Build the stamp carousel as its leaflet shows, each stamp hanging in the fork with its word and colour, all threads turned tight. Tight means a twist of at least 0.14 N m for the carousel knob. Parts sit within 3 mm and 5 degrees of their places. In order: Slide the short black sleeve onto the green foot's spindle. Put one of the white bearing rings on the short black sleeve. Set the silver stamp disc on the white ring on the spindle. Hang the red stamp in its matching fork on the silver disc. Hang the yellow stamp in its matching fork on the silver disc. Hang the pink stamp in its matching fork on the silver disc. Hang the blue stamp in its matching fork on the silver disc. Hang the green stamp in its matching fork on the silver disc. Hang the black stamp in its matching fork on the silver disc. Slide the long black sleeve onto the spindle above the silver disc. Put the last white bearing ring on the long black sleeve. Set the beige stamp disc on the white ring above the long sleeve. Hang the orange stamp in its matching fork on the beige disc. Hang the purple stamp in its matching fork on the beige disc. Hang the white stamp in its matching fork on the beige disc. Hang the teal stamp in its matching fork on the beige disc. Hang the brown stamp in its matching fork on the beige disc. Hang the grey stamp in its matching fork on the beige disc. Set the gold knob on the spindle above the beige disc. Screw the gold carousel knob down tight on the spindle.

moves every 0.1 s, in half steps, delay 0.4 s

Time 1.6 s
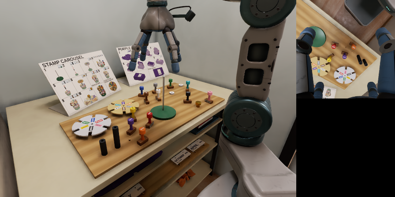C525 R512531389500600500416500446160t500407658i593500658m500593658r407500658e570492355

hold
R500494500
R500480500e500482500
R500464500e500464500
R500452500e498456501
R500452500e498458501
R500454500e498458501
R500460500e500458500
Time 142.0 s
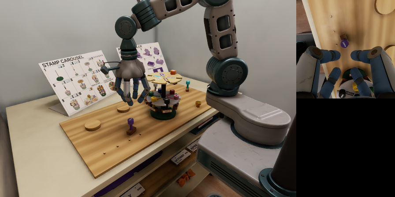C525 R487572398501600500521500598038t500472657i528500658m500528657r471500657e554480399

hold
hold
hold
R500522500
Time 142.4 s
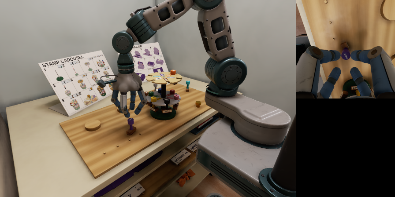C525 R485581396501600500521500598038t500472657i528500658m500528657r471500657e549481398

R498546501
R499554503
R501546502
R502526499
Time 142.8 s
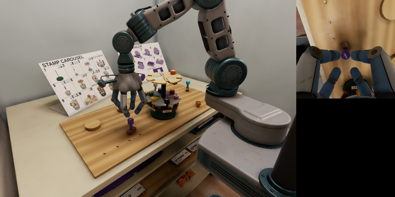C525 R485581396500600500522500598038t500472657i528500658m500528657r471500657e549481398

R502508499
hold
hold
R500500500t500504500i495500500m500496500r504500500
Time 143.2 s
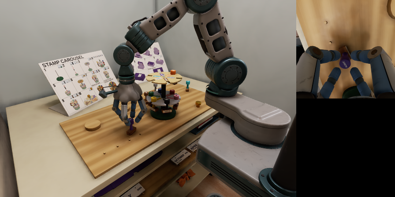C525 R485591396501600500522500598038t500472657i528500658m500528657r471500657e544484398

hold
Rt500504500i495500500m500496500r504500500
Rt500504500i495500500m500496500r504500500
Rt500504500i495500500m500496500r504500500
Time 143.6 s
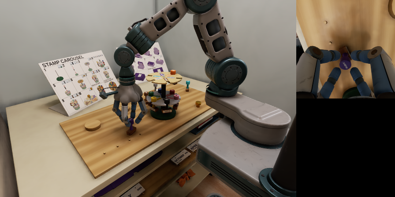C525 R485592396500600500522500598037t500472657i528500658m500528657r472500657e543484398

Rt500504500i495500500m500496500r504500500
Rt500504500i495500499m500496500r504500500
R500496500t500501500i498500499m500499500r501500500
R499476504500502500500t500504497i491500495m500493496r508500496
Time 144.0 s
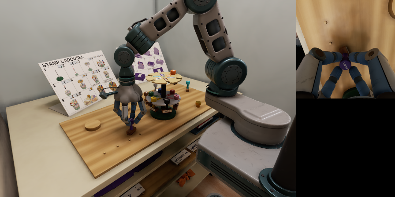C525 R485592396500600500522500598027t500477657i522500658m500523657r477500657e543484398

R500452513500504500500t500509495i484500492m500486493r515500492
R502432540500512500500t500511494i481500490m500483491r518500490
R502424570500522500500
R501426591498528501500
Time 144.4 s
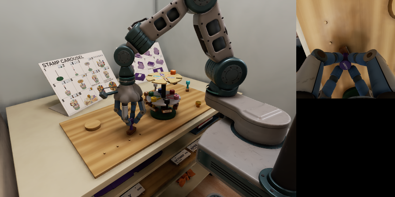C525 R485591396500600500522500598023t500479658i520500658m500521658r478500658e543484398

R502432599500530500500r517500492
R504438603499532498500
R506440604499534498500
R514444608502534499500
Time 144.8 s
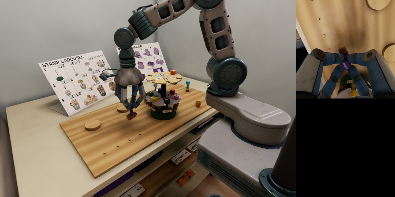C525 R486576407500600500533500594020t500480656i519500657m500520656r479500657e550481400

R523450609502534499500
R534456605500532500500e514508538
R546462602500530500500e522508537
R565472597502530499500e531502531
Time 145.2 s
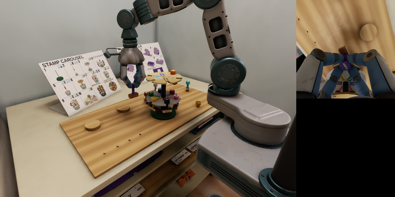C525 R487562430500600499555501583020t500480656i519500657m500520656r479500657e553481407

R576482585502528499500
R586494560500526500500
R589504533500524500500
R566508501502516499500
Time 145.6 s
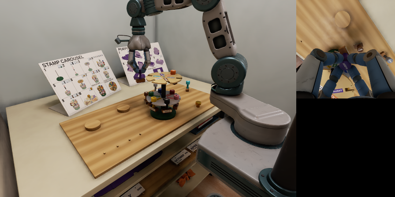C525 R496553453500600499573501568020t500481656i519500657m500520656r479500657e557482414

R537512478502508499500
R511510479
R504502492
hold
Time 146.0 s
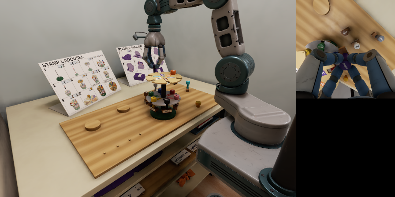C525 R514553464500600500585501553020t500481656i519500657m500520656r479500657e567480417

hold
R502500487499504498500
R505500473499506496500
R506500464
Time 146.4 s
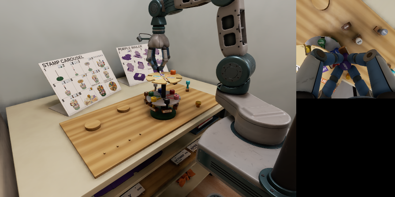C525 R517554460500600500586500551020t500481656i519500657m500520656r479500657e572479414

R506500464
R507504472
R504508482
R501506491
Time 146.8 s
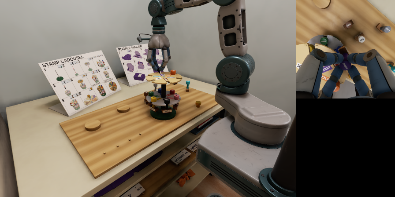C525 R518554457501600500587499549020t500481656i519500657m500520656r479500657e573478413

hold
hold
Rt500507497i487500493m500488494r513500493
Rt500502499i495500498m500496498r505500498
